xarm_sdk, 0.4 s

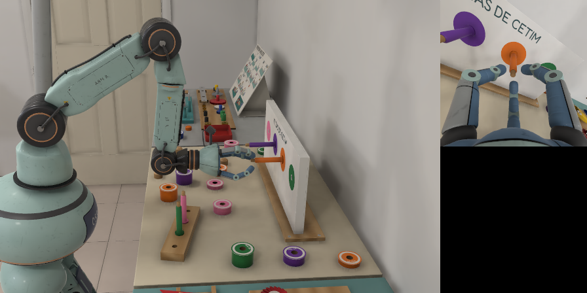R 548 42 151, 100 -1 -4, -1 -100 0, 30, tips 0 -23 146, 20 12 146, -20 12 146. Base. Camera 349 -1236 729, 8 92 -38, 100 -8 1
arm.set_servo_cartesian([547.5, 41.7, 150.7, -175.4, -87.9, -5.2])
arm.set_gripper_position(182)
arm.move_thumb(0.0, -23.2, 146.1)
arm.move_index(19.9, 12.0, 146.4)
arm.move_middle(-19.8, 11.8, 146.3)
base.move(0.0, 0.0, 0.0)

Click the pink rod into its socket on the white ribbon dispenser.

arm.set_servo_cartesian([501.7, 15.1, 142.0, -161.5, -66.1, -25.1])
arm.set_gripper_position(184)
arm.move_thumb(0.0, -23.2, 146.2)
arm.move_index(20.3, 11.7, 146.8)
arm.move_middle(-20.2, 11.6, 146.7)
